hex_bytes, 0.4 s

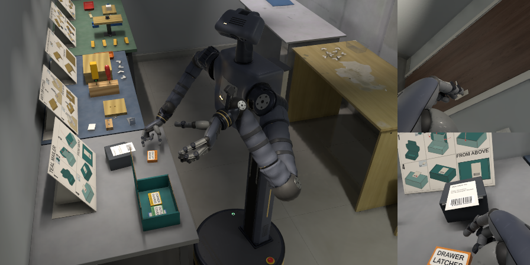R -257 1264 1643, 8 66 -75, -100 0 -10, 44, tips 15 7 124, 15 88 126, 6 43 74, -10 40 66, -21 39 60. L -61 711 949, -99 9 -13, -14 -22 97, 96, tips 15 12 123, 21 -106 124, 4 -106 125, -13 -107 122, -28 -104 102. Base. Camera 1327, 0 59 81, 100 1 0

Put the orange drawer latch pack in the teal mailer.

77D7F6A507F67467F98AC800800800800800800800800800800800800800800800800800800800800800000800800800800800800800800800800800800800800800800800800
